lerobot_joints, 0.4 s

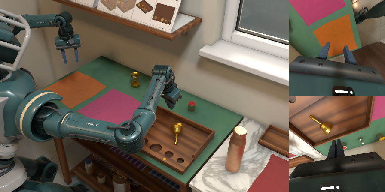R joints 96 75 -84 95 86 -83 28, 498 -439 148, 33 0 -94, 13 99 5, 3. L joints 108 31 -86 99 -73 100 -58, 430 101 210, 0 0 -100, -78 62 0, 44. Torso joints 277. Base. Camera -375 -1018 983, 62 51 -60, 63 -78 -2
{"right_j1.pos": 96.2, "right_j2.pos": 75.4, "right_j3.pos": -84.4, "right_j4.pos": 95.5, "right_j5.pos": 86.1, "right_j6.pos": -83.2, "right_j7.pos": 28.1, "right_grip.pos": 3, "left_j1.pos": 107.7, "left_j2.pos": 31.1, "left_j3.pos": -85.6, "left_j4.pos": 99.4, "left_j5.pos": -72.9, "left_j6.pos": 100.4, "left_j7.pos": -57.9, "left_grip.pos": 40, "t1.pos": 277.0, "forward.pos": 0.0, "left.pos": 0.0, "turn_left.pos": 0.0}

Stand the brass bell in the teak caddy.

{"right_j1.pos": 96.8, "right_j2.pos": 73.3, "right_j3.pos": -84.3, "right_j4.pos": 92.1, "right_j5.pos": 86.0, "right_j6.pos": -92.3, "right_j7.pos": 42.6, "right_grip.pos": 6, "left_j1.pos": 107.7, "left_j2.pos": 31.1, "left_j3.pos": -85.6, "left_j4.pos": 99.4, "left_j5.pos": -72.9, "left_j6.pos": 100.4, "left_j7.pos": -57.9, "left_grip.pos": 40, "t1.pos": 277.0, "forward.pos": -0.1, "left.pos": 0.0, "turn_left.pos": 0.0}
